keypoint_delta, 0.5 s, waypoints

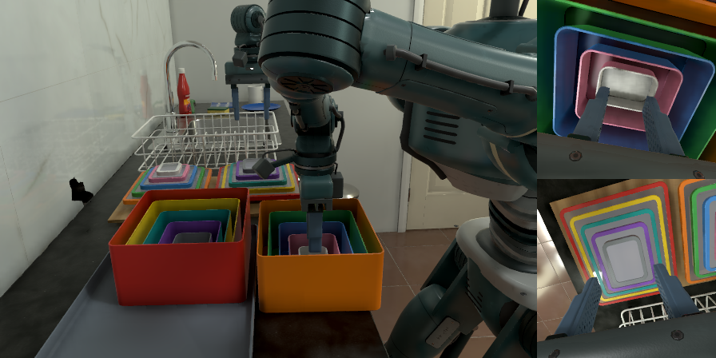R -45 200 1026, -1 100 0, -100 -1 -2, 58. L 66 344 669, 0 100 0, 2 0 100, 38. Base. Camera 415, -1 33 94, 100 3 0

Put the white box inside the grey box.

R500500500 L499525499500500501500501501
